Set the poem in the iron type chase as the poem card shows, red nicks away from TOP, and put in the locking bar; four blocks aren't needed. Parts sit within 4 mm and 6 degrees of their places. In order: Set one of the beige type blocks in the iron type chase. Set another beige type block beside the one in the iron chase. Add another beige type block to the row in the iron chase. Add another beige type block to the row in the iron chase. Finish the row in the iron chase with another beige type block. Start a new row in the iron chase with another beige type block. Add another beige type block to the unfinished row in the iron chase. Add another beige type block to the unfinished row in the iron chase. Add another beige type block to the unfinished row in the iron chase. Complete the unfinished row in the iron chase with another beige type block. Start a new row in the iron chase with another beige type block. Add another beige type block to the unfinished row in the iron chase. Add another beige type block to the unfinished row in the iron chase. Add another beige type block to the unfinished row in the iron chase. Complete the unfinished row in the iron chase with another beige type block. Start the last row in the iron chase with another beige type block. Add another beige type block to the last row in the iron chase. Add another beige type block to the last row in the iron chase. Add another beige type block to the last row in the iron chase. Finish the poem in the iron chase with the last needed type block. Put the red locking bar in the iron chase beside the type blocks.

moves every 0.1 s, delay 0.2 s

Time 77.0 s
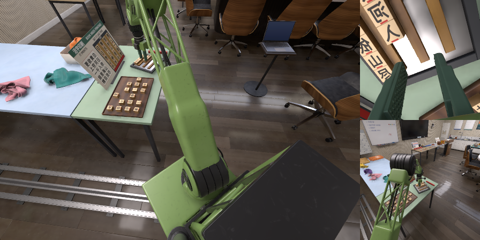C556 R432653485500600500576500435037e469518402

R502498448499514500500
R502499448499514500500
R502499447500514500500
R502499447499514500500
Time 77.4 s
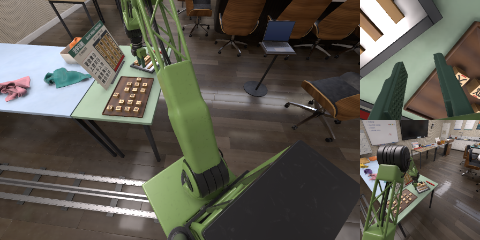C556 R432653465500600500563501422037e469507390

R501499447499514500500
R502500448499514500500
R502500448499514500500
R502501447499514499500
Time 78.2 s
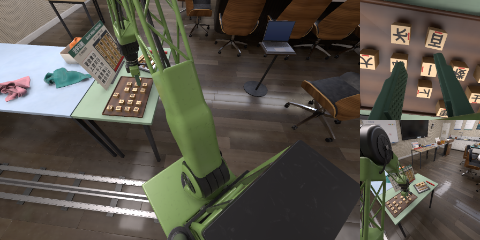C556 R434653420500600501525501403037e467491366

R501502447499514500500
R502502448499514500500
R502504452499514500500
R502505457500514500500
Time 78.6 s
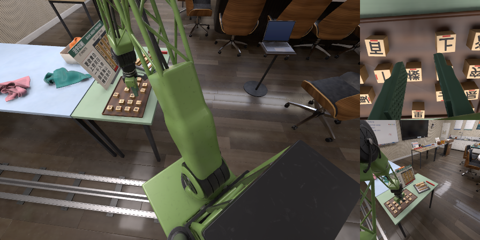C556 R434654398500600500505500400037e465486356

R501507468500512500500
R500508480499509500500
R500505491499505500500
hold
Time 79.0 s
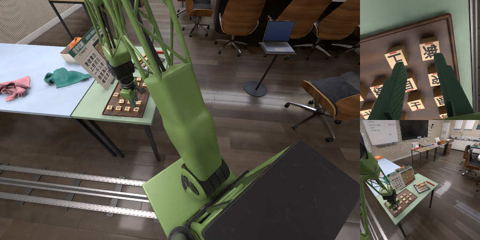C556 R435657381500600501484501401037e461485351

hold
hold
R500509499
R500518499
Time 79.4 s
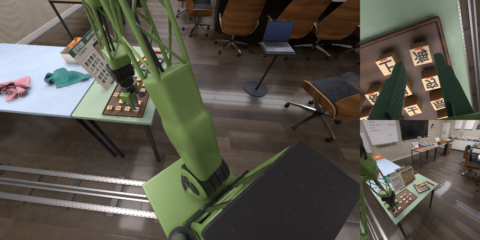C556 R435657380500600500483500401037e461485351

R499520500
R500514499
R500510499
R500507500
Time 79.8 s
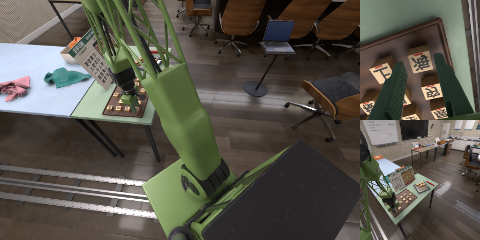C556 R435664380500600500483500401037e456490356

R500503500
hold
hold
R500500500500500500483
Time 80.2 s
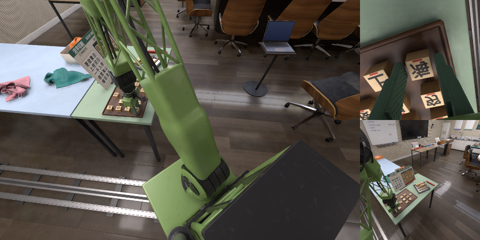C556 R435666380500600500483500401037e455491357

hold
hold
hold
R500498500
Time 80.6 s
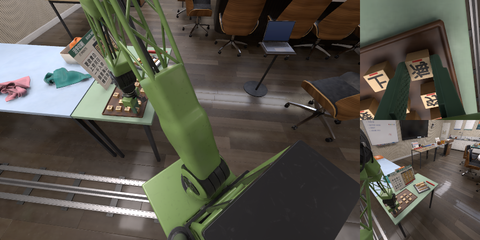C556 R435666380500600500483500401027e455491357

R500489500
R500479502500501500504
R500474507500506500500
R499477516500512500500
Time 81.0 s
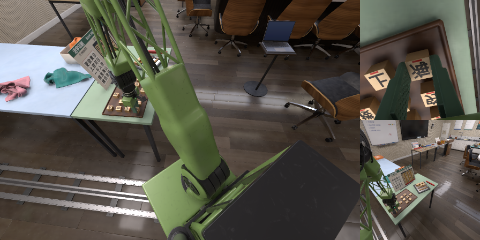C556 R435661380500600500482500402027e458488354

R498484529500518500500
R498492542500522500500
R497497553500524500500
R496497559500524500500
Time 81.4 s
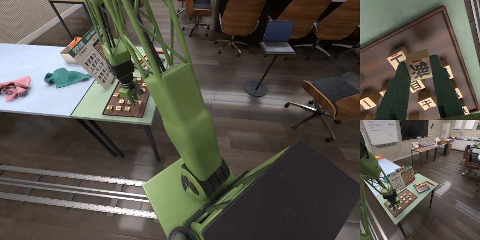C556 R434654389500600500463500407027e464486354

R496497561500524500500
R496498562501525500500
R496499562501525500500
R496499562501524500500
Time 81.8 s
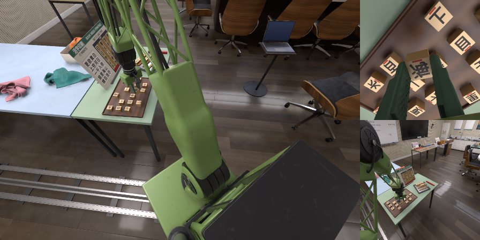C556 R433653417500600499429499430027e466491367

R496500562501524500500
R496500561501524500500
R496501562501524500500
R496501562500525500500
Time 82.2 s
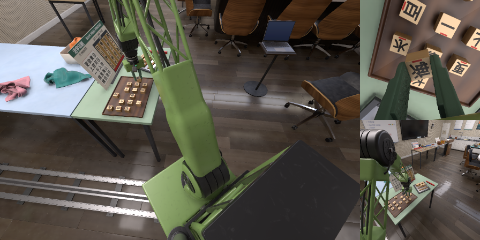C556 R431653440500600500411500455027e467500380

R496502561500525500500
R496503561501524500500
R495503561501524500500
R496504561501524500500
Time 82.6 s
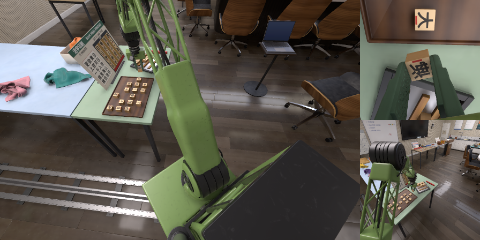C556 R430653470500600499400500495027e467511394

R497505556501524500500
R497506548501524500500
R497507535501520500500
R498508522501515500500
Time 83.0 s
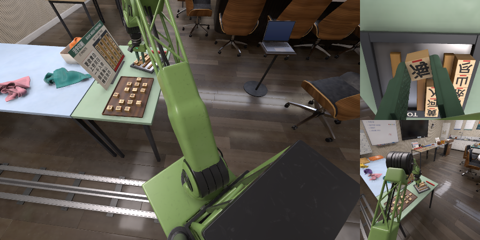C556 R428655493500600499405501530027e466525407

R498505510501508501500
R499503503
hold
hold
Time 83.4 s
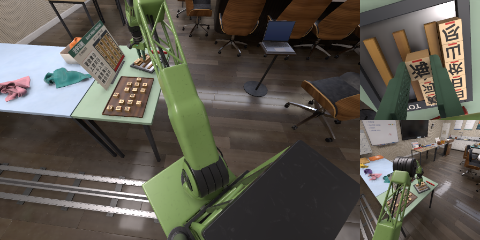C556 R428657500500600500410500543027e466530411

R500504500500500499500
R501508500
R501512501
R501512501
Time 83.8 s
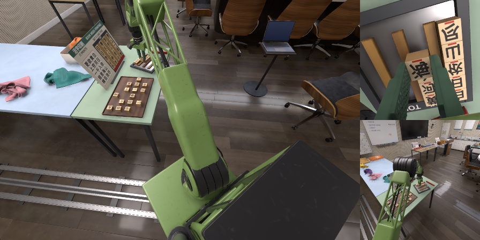C556 R428658500500600500410500543027e466531412

R500511500
R500509500
R500506501
R500506501
